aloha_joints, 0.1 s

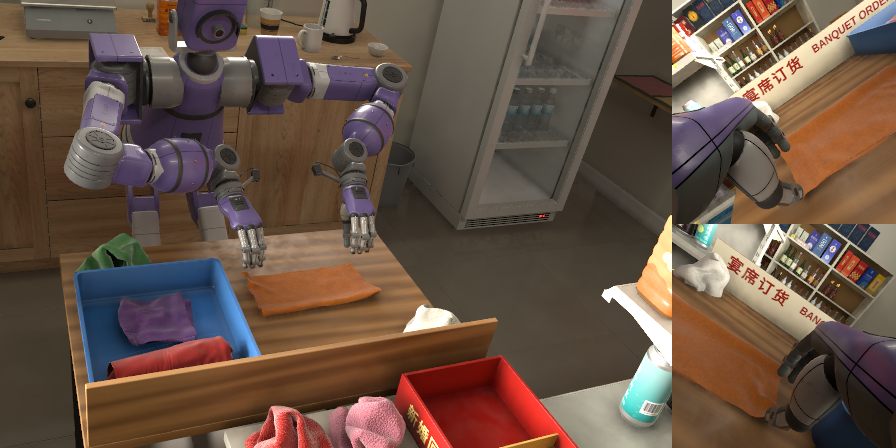R joints 118 20 -107 128 19 -95 110, 475 39 59, 35 8 -93, 93 8 36, 39, tips 15 20 125, 21 74 126, 4 74 125, -13 75 121. L joints 84 92 -76 137 12 -38 80, 464 283 57, 34 -8 -94, -93 10 -35, 41, tips 15 -19 124, 21 -75 125, 4 -75 125, -13 -76 121. Torso joints 339. Base. Camera 1634 -404 927, -75 41 -52, 39 91 16
[1.458, 1.611, -1.323, 2.394, 0.217, -0.672, 1.395, 0.43, 0.015, -0.019, 0.124, 0.021, -0.075, 0.125, 0.004, -0.075, 0.125, -0.013, -0.076, 0.121, 2.056, 0.342, -1.871, 2.234, 0.326, -1.655, 1.923, 0.41, 0.015, 0.020, 0.125, 0.021, 0.074, 0.126, 0.004, 0.074, 0.125, -0.013, 0.075, 0.121, 0.339, 0.000, 0.000, 0.000]

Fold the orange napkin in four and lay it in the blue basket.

[1.480, 1.634, -1.230, 2.349, 0.621, -0.566, 0.984, 0.51, 0.015, -0.015, 0.124, 0.021, -0.079, 0.125, 0.004, -0.079, 0.125, -0.013, -0.079, 0.121, 2.131, 0.415, -1.829, 2.234, 0.456, -1.453, 1.768, 0.51, 0.015, 0.015, 0.124, 0.021, 0.078, 0.125, 0.004, 0.079, 0.125, -0.013, 0.079, 0.121, 0.340, 0.000, 0.000, 0.000]
